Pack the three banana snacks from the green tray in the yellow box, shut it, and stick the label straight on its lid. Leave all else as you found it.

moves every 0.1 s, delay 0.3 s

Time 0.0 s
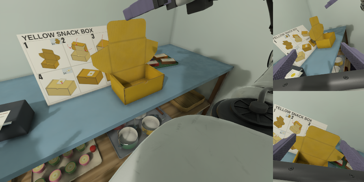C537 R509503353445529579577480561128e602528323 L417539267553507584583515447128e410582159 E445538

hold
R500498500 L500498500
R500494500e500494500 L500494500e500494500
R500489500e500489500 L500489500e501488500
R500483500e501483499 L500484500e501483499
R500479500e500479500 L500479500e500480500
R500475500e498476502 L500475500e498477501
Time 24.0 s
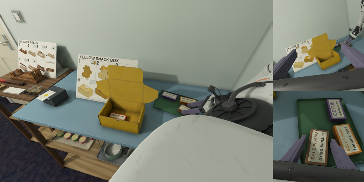C537 R578635383449572547568500573069e603520319 L417539267553507584583515446128e410582159 E445538

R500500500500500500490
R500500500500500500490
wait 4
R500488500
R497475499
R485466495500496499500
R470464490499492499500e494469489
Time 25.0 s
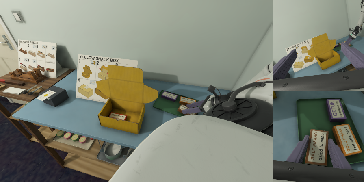C537 R578635383449572547568500573055e603518318 L417539267553507584583515446128e410582159 E445538

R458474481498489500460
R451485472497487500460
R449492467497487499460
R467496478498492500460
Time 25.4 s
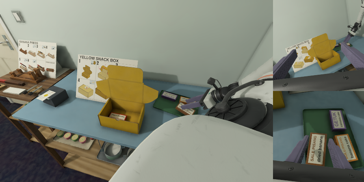C537 R569621380447573542562500578051e600505314 L417539267553507584583515446128e410582159 E445538

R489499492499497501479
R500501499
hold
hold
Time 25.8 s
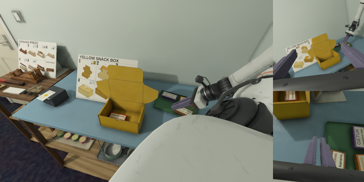C537 R552618370442575532550502586000e598501314 L417539267553507584583515446128e410582159 E445538

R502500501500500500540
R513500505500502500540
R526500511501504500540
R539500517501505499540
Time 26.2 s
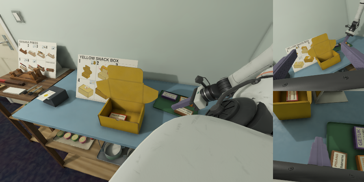C537 R552618370442575532550503586000e598501314 L417539267553507584583515446128e410582159 E445538

R547500519501506499540e502505502
R542500516501506499526e503505501
R530499511501504498500e501503501
R516499506
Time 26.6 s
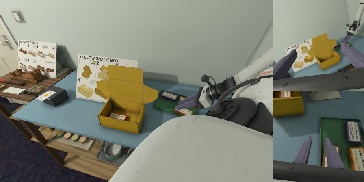C537 R565618375444575536555501583055e598502315 L417539267553507584583515446128e410582159 E445538

hold
R500500500500501500500
hold
R499502501
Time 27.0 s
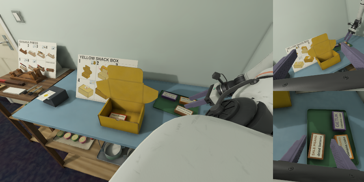C537 R576617379447575539559500581070e598503315 L417539267553507584583515446128e410582159 E445538

R496512503
R493523505
R493529506
R494530505
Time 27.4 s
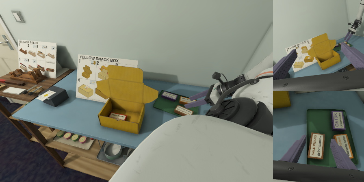C537 R576618379447575539560500580070e598505316 L417539267553507584583515446128e410582159 E445538

R495527504
R496522503e502519507
R498512501e502511503
R500504500e501503500
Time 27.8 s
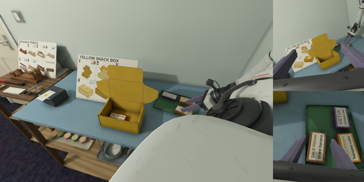C537 R573631382447575539560500580070e599515322 L417539267553507584583515446128e410582159 E445538

hold
R500500500500500500460
R500499500500500500460
R500499500500500500460
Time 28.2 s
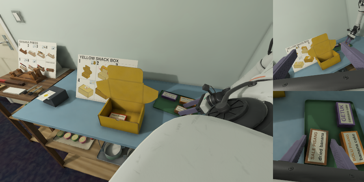C537 R572635382447575539560500580070e600518323 L417539267553507584583515446128e410582159 E445538

R500500500500500500460
R500500500500500500490
R500500500500500500490
R500500500500500500490
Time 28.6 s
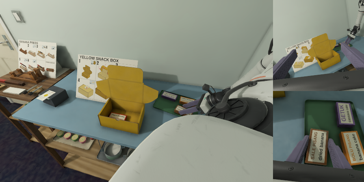C537 R572635382447575539560500580055e600517322 L417539267553507584583515446128e410582159 E445538

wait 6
R501500500
hold
hold
hold
R499487499
R496472498500499500500
R485463492499495499500
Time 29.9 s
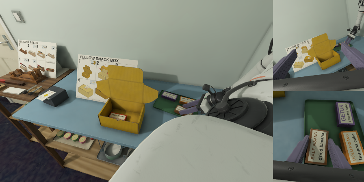C537 R572635382447575539560500580055e599517323 L417539267553507584583515446128e410582159 E445538

R470463484497490499500
R458472475496487499500
R451482467496486499500e478473503
R449489464497488500500e480478504
